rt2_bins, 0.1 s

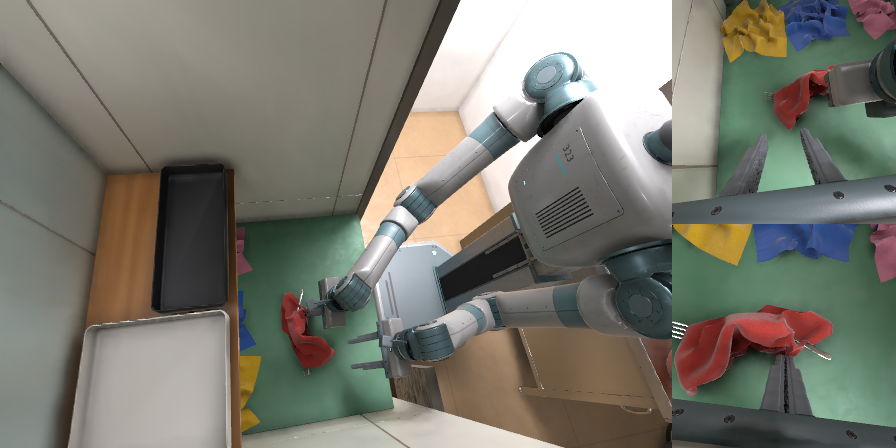R 630 108 817, 34 0 -94, 0 -100 1, 2. L 530 243 907, 53 0 -85, 0 -100 0, 51. Base. Camera 696 257 1850, -16 -38 -91, -98 13 12

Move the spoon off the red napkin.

0 126 126 131 129 126 128 255 128 128 128 128 128 128 154 128 128 128
